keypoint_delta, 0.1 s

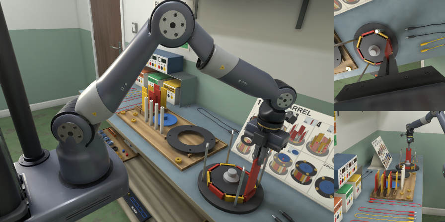R 306 425 525, 0 100 1, 62 0 -78, 5. Base. Camera 605, 2 45 89, 100 -4 0

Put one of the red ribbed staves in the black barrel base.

R499506500504499497498499505 B500500500
